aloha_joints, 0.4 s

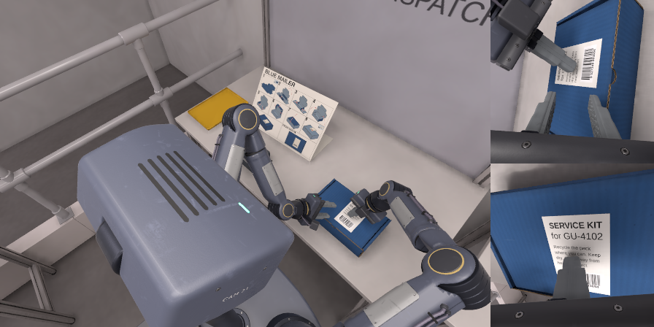R joints 1 65 26 74 -27 54 31, 532 10 891, -14 34 -93, -2 -94 -34, 0. L joints 19 54 26 135 3 -55 -122, 464 67 923, 76 -36 -54, -60 -6 -80, 40. Torso joints 572. Base. Camera 12 -129 1831, 32 51 -80, 77 -63 -9
[0.325, 0.946, 0.454, 2.352, 0.057, -0.959, -2.128, 0.37, 0.024, 1.136, 0.447, 1.298, -0.467, 0.944, 0.538, 0.00, 0.572, 0.000, 0.000, 0.000]

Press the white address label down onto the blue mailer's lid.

[0.581, 0.700, 0.504, 2.231, 0.020, -0.424, -2.029, 0.37, 0.024, 1.149, 0.439, 1.298, -0.472, 0.938, 0.540, 0.00, 0.572, 0.000, 0.000, 0.000]
